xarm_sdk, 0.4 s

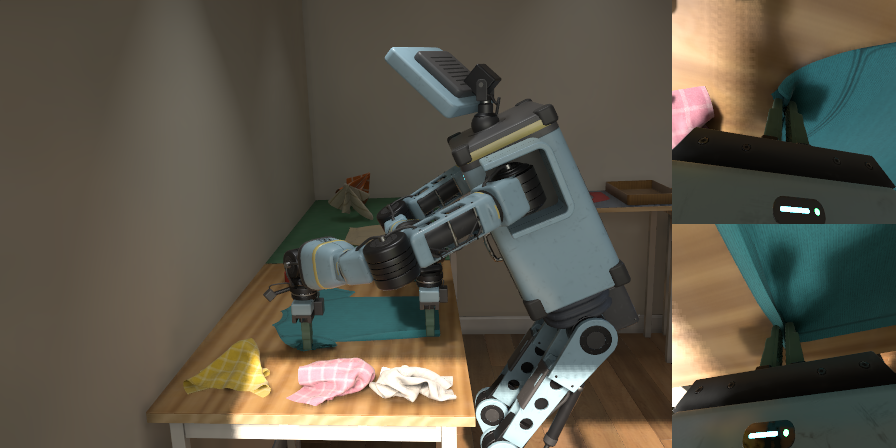R 252 135 794, 0 1 -100, -1 -100 -1, 6. L 551 216 795, 0 0 -100, 0 -100 0, 7. Base. Camera 253 1685 1430, 14 -97 -22, -99 -13 -6
right.set_servo_cartesian([252.5, 134.9, 794.3, -179.7, -0.2, -0.5])
right.set_gripper_position(49)
left.set_servo_cartesian([551.1, 216.2, 794.5, -179.7, 0.0, -0.1])
left.set_gripper_position(53)
base.move(0.0, 0.0, 0.0)

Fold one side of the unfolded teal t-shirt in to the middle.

right.set_servo_cartesian([253.2, 129.3, 792.4, -179.8, -0.2, -0.5])
right.set_gripper_position(57)
left.set_servo_cartesian([551.2, 210.3, 791.6, -179.9, 0.3, -0.1])
left.set_gripper_position(1)
